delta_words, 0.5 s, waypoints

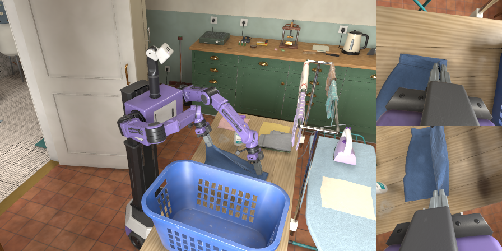R 119 1052 1489, 40 89 -20, -46 1 -89, 3. L 384 1131 1333, 30 91 -30, -50 -12 -86, 7. Base. Camera 2032, 0 53 85, 100 1 0

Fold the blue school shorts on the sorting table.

R right 34 down 33 away 68 tipaway 1 ccw 1 tipright 1 close 3 L right 20 down 11 away 36 tipnear 4 cw 3 tipleft 4 open 1 B500500500
